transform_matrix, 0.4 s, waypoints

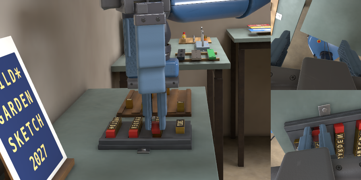R 482 -43 872, 0 0 -100, 97 -26 0, 16. L 550 265 1028, 0 0 -100, 0 -100 0, 94. Base. Camera 630 779 1125, -13 -97 -22, -99 14 -5
right matrix: 0.261 0.965 -0.005 0.482 0.965 -0.261 0.001 -0.043 -0.001 -0.005 -1.000 0.872; gripper: 0.016
left matrix: 1.000 0.000 0.000 0.550 0.000 -1.000 0.000 0.265 0.000 0.000 -1.000 1.028; gripper: 0.094
base: 0.000 0.000 0.000

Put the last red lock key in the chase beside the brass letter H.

right matrix: 0.257 0.966 -0.002 0.482 0.966 -0.257 -0.003 -0.044 -0.003 -0.001 -1.000 0.857; gripper: 0.033
